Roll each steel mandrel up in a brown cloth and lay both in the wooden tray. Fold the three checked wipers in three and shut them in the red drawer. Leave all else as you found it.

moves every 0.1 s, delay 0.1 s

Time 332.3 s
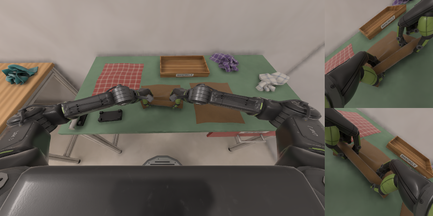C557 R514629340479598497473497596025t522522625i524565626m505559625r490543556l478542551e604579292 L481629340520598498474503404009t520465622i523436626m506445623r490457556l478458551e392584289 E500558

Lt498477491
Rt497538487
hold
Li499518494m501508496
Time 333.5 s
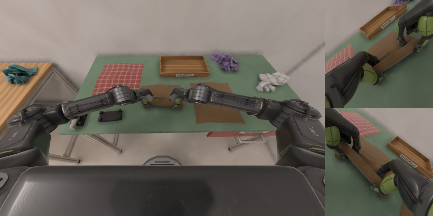C557 R514629340479598497473497596025t521522625i522565626m505559626r490543556l478542551e604579292 L481629340521598498474503403004t522462622i524436625m506450622r490457556l478458551e392584289 E500558

R500498499t497535488i499482494m500485492 Li497518494
Rt498538487i499481494m500484492 Lt497478491
hold
hold
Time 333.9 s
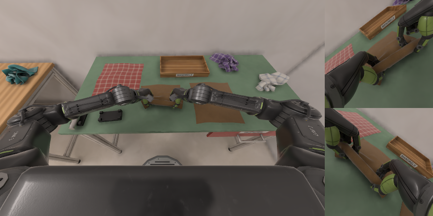C557 R514629340479598497473497596025t522522626i524564626m506559626r490543556l478542551e604579292 L481629340521598498474503403003t522462622i523437625m506450621r490457556l478458551e392584289 E500558

Rt497539486 Li498519494
hold
Rt497540486i497481493
Lt497477490
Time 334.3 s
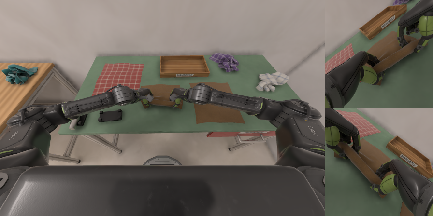C557 R514629340479598497473497596025t523521626i524564626m506558626r490543556l478542551e604579292 L481629340521598498474503403003t521462622i524437626m506451621r490457556l478458551e392584289 E500558

hold
Rm499485492
hold
hold
